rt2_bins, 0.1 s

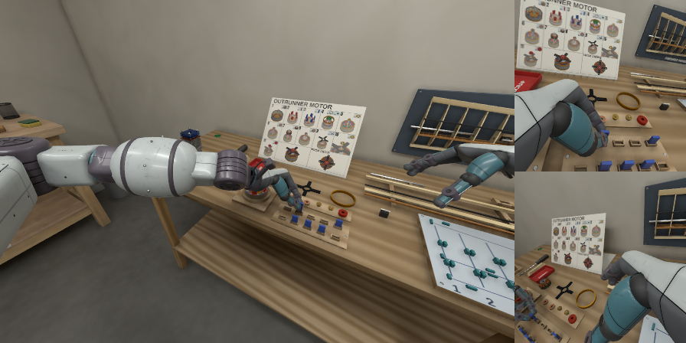R 773 -146 177, -18 65 -74, 97 26 -1, 119, tips 21 -14 152, 30 130 154, 6 130 155. L 700 143 46, 10 -66 -75, -99 -17 1, 0, tips 21 -48 152, 25 -68 154, 9 -53 87. Base. Head 29 32. Camera 252 43 442, 74 40 -54, 48 -88 0

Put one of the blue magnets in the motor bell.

0 128 128 128 128 128 128 0 128 128 128 128 128 128 128 128 128 128 131 143 129 128 123 255 128 128 128 128 128 128 128 128 127 128 128 128 128 128
